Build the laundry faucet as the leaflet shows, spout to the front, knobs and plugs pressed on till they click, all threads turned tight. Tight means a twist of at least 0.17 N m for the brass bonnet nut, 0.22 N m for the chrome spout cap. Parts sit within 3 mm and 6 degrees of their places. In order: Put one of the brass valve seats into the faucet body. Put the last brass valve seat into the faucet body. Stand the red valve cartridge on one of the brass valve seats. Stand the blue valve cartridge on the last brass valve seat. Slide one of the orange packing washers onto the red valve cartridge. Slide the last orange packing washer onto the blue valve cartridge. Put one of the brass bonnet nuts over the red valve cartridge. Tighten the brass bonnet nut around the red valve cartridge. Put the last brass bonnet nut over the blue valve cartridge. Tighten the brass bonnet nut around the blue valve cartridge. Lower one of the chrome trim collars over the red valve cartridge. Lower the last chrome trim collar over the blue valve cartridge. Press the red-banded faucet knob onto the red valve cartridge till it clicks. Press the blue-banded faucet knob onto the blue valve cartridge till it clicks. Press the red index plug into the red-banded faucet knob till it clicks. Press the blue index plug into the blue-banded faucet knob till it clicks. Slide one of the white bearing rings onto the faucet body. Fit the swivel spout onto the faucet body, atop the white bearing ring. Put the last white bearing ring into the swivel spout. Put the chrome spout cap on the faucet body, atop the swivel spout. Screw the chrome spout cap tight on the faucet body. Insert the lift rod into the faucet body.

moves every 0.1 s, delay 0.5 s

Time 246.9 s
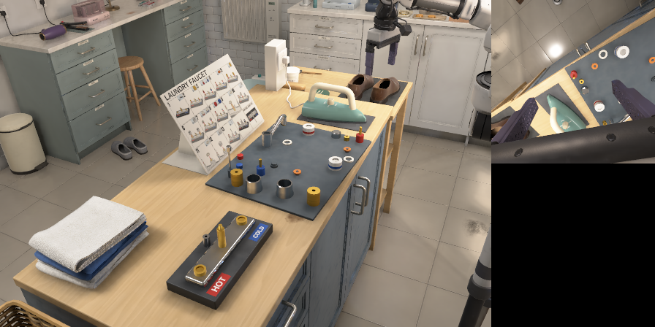C532 R599630592499600500423500436110e684595572

hold
B503500505
B512500518
B523500535
B532500550
B537500559
B539500562
B537500558
B531500548
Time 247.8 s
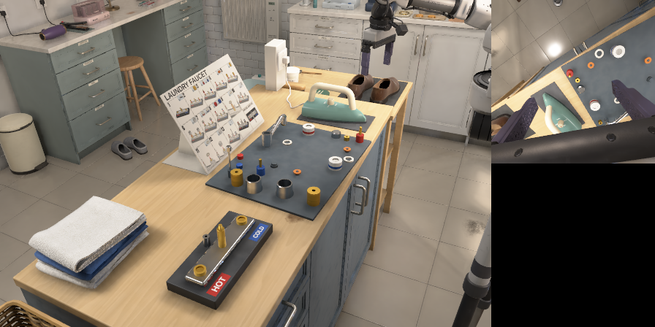C532 R593630591499600500426500433110e680595573

B521500534
B510500517
hold
hold
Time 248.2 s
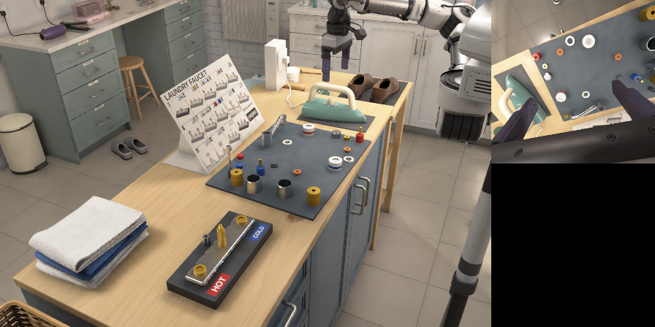C532 R558630585499600500439500421110e650595582

hold
hold
hold
hold
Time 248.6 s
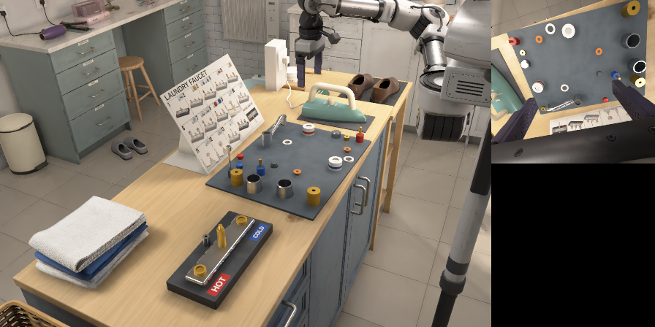C532 R542631580500600500446500416110e629595585

R506508505500501500460
R513518511500502500460
R521529518500503500460
R528538522500505500460
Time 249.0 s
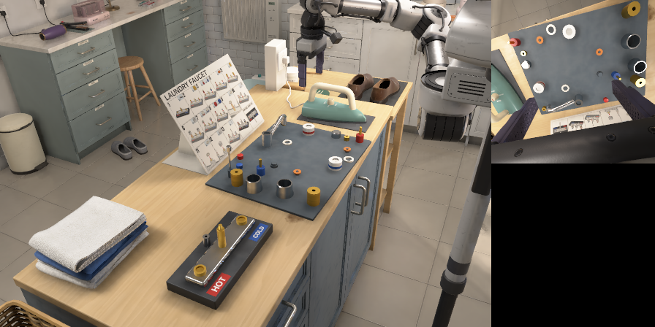C532 R543630580499600500445500416110e630595585

R532544525500505500460
R532546526500505500460
R532548526500505500469e533524494
R531549526500505500500e530525493
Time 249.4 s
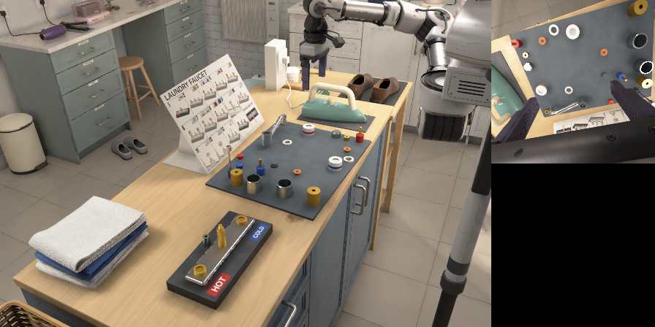C532 R547636583499600500444500417099e633597585

R530550525500505500500e527528493
R529550523500505500500e525527492
R525548520500504500500
R520544517500503500500
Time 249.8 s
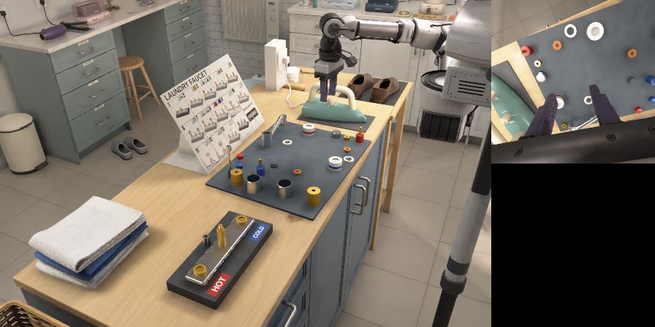C532 R561655594499600500438500422041e648609585

R513534511501502499500
R507523506
R503514502500501500500
R501508501
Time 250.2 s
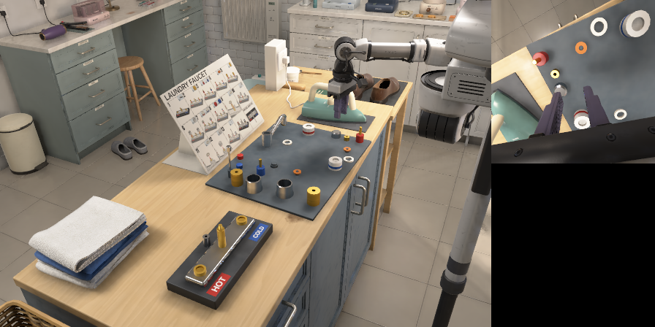C532 R574677604500600500432499427032e660621581

hold
R500501500
hold
hold
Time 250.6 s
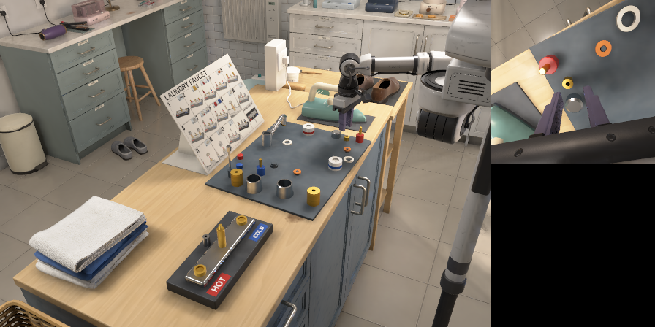C532 R580691608500600500430500428032e664628579

R502509501
R504518502
R504521502
R504519502
R502511501
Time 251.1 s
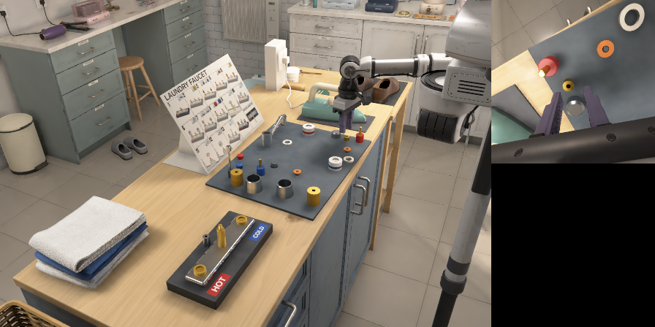C532 R580692608500600500430500429032e664629579

hold
hold
hold
hold
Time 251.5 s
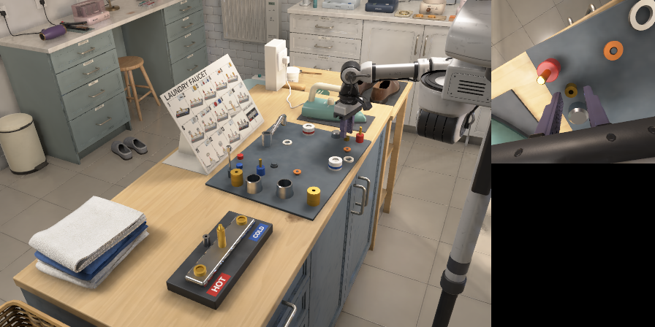C532 R581698608500600500430500429032e665632579

R500500500501500500468
hold
R500500500500500500500
hold
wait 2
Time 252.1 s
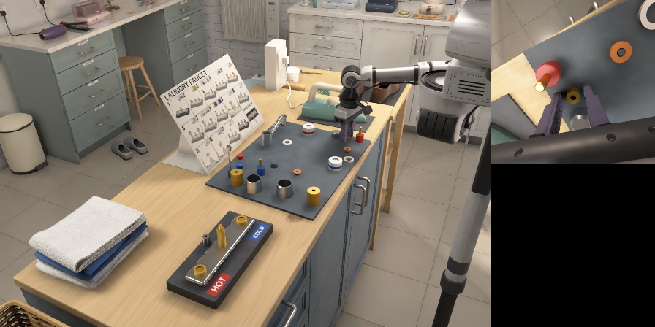C532 R582701609500600500430500429032e665633578

hold
hold
R498496497500501500500
R495487493500503500500
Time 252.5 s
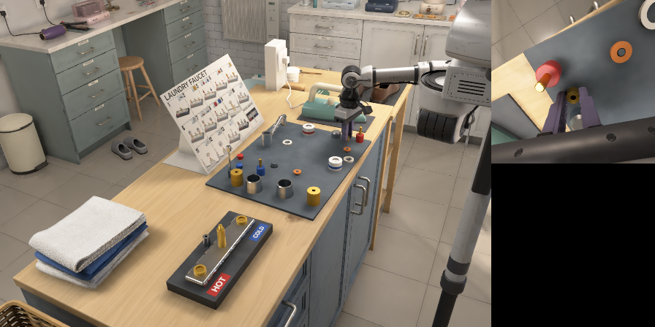C532 R582701609500600500430500429018e665633578

R488479483500508500500
R479476468500516500500
R472476458500521500500
R468477452500523500500e475491513
R466479450499524500500
R466481449499525500500
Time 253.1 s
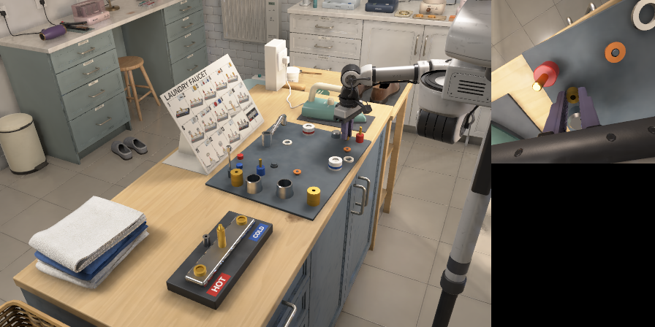C532 R581699607500600500428500430017e665632579

R466483449500526500500
R466484449500526500500
R465485448499526501500
R465486448499526501500
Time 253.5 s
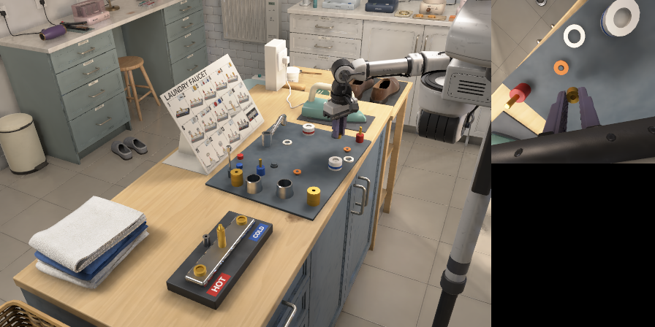C532 R568688591500600501412500453017e658627583

R465486448500526500500
R465487449500526500500
R464488448500526501500
R464489448500526501500
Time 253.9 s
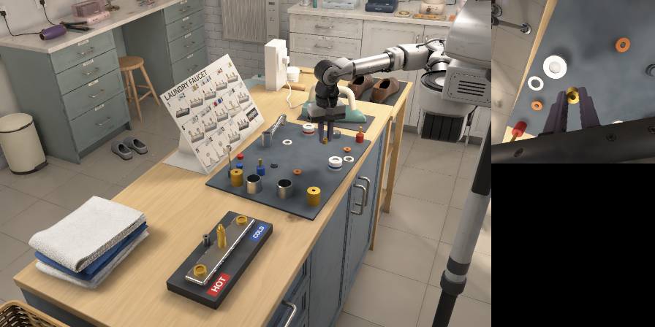C532 R552680569501600501401501490017e639621590

R465490448500526500500
R465490448499526500500
R464491448500526501500
R464492448500526501500e444490467
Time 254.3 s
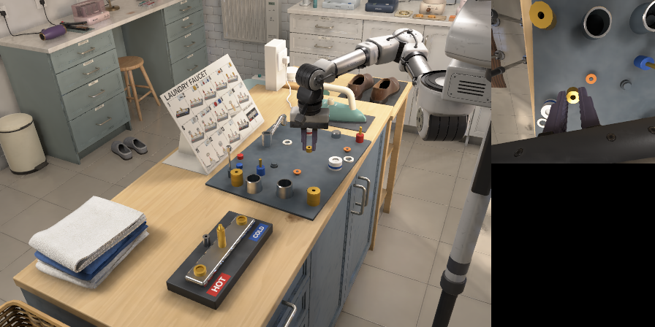C532 R536674547501600501404500528017e613613592

R464493447500526501500e444505467
R464494447500526501500e448506464
R464496447500526501500e453499458
R464497448500526501500
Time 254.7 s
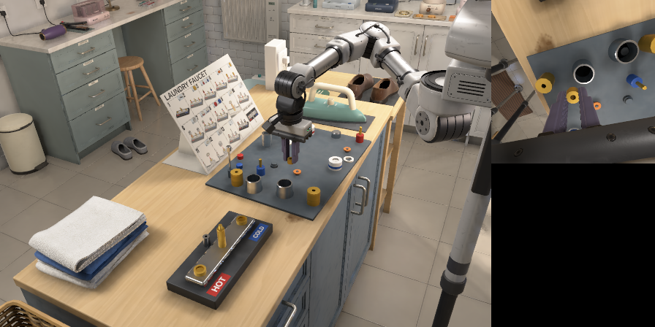C532 R519670525501600500422500563017e585605585

R464498448500527500500
R464500447500527501500
R464503447500526501500
R464505448500526501500
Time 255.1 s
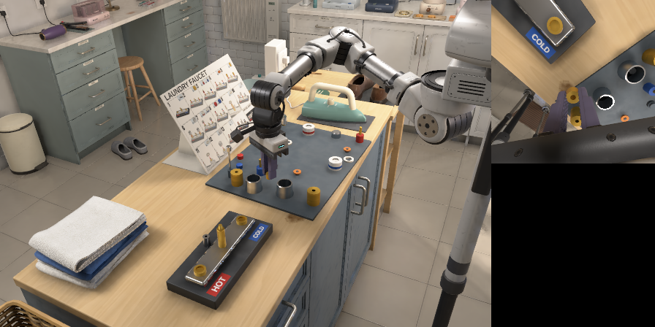C532 R502667502500600500452500588017e560604571

R464510449500526501500
R464515449501526501500
R467522454501523501500
R473530462500519501500
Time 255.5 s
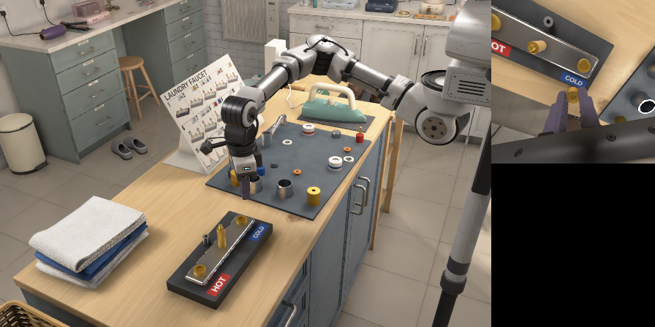C532 R486666480501600500490500600017e542602549

R480532474500514501500
R489527487500508501500
R495519496
R498512500500501501500
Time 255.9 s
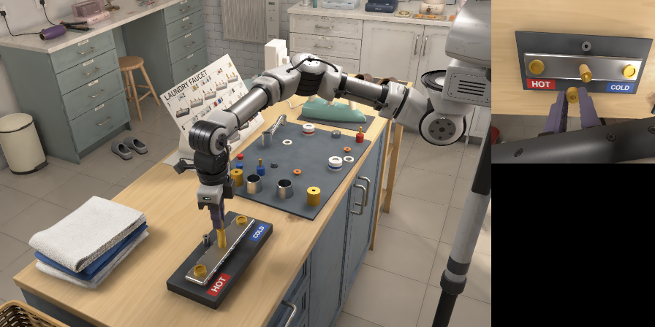C532 R469669457501600500529500596017e529607523

R499507501
hold
hold
hold
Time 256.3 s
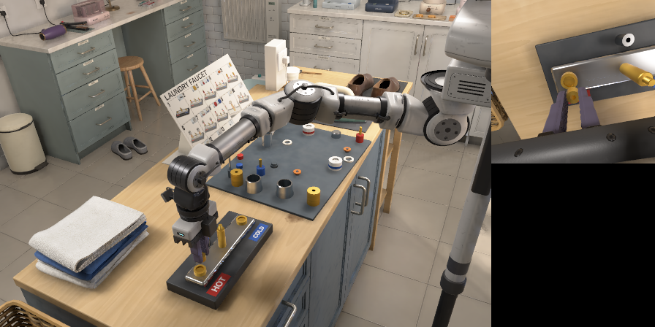C532 R460681445501600500549499587017e525616506

hold
R499500500
R498501500
R497502501
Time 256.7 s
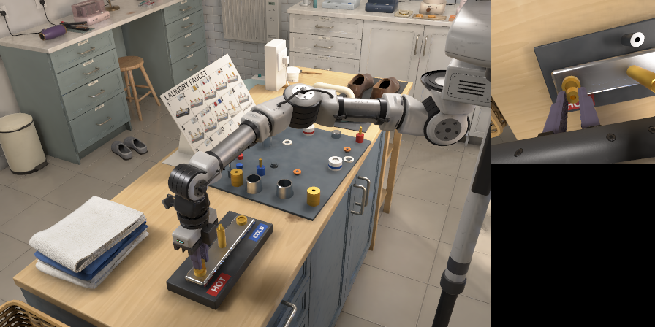C532 R460685445500600500550500587017e525618506

R496502501
R496501501
R498502500
R500503499
R501504499
R501504500
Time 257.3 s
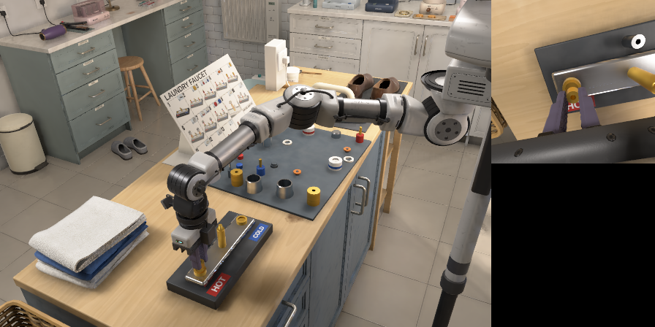C532 R459685445500600500550500587017e525618505

R501504500
R501503499
R500503499
R500503500
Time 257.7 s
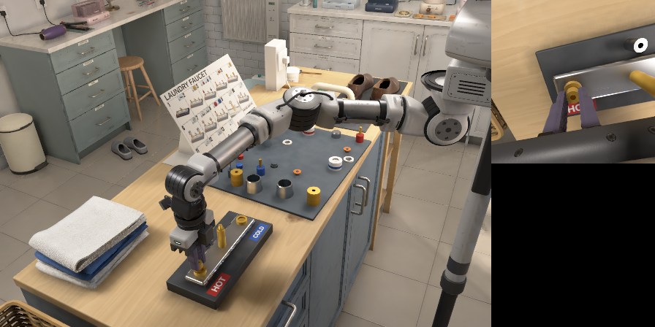C532 R458686445500600500550500587017e525619505

R500503500
R500502500
R500501500
hold
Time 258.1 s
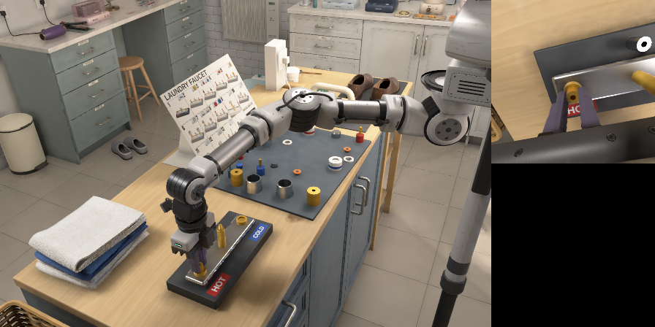C532 R458688445500600500550500587017e525620505

hold
R500501500500500500514
hold
hold
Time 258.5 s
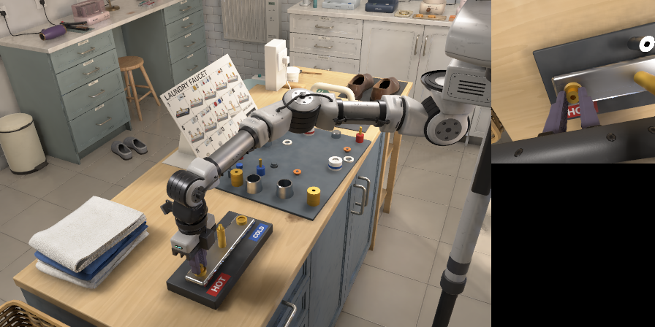C532 R458689445500600500550500587017e525621505

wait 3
R500494501
R500483502
R503470511500498500500
R507460525500495500500
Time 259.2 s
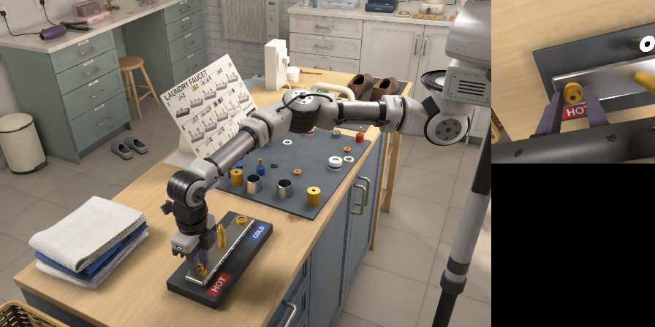C532 R458689445500600500550500587031e525621505

R511460540500492500500
R515467551499490499500
R517475558499489499500
R518481562500488499500
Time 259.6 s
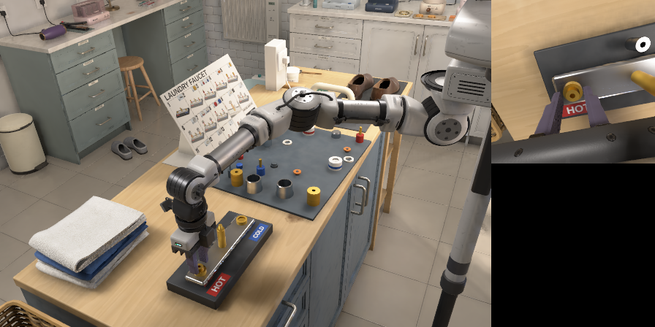C532 R458686445500600500550500587031e525619505

R519486563500487499500
R519490563500487499500
R519492564500488499500
R519494564500488499500
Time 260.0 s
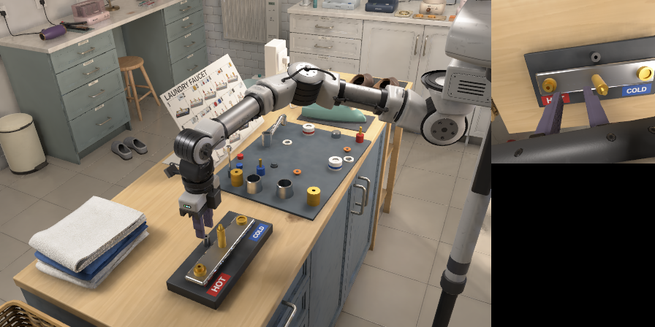C532 R464670461499600500540500592031e529608523

R519496564500487500500
R519497564500487500500
R519499564500487499500
R519500564500487499500
